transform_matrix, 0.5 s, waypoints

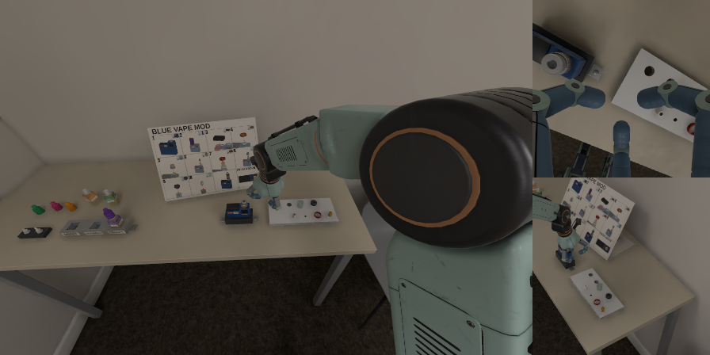R 508 187 975, 29 5 -96, 1 -100 -5, 35, tips 0 -26 133, 22 13 132, -22 13 132. Camera 56 206 1498, 73 -3 -69, -4 -100 0
matrix: 0.957 0.014 0.289 0.508 0.000 -0.999 0.049 0.187 0.289 -0.047 -0.956 0.975; gripper: 0.035; thumb: 0.000 -0.026 0.133; index: 0.022 0.013 0.132; middle: -0.022 0.013 0.132

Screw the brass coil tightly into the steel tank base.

matrix: 0.493 0.747 0.446 0.506 0.807 -0.584 0.086 0.099 0.325 0.318 -0.891 0.959; thumb: 0.000 -0.027 0.132; index: 0.023 0.013 0.132
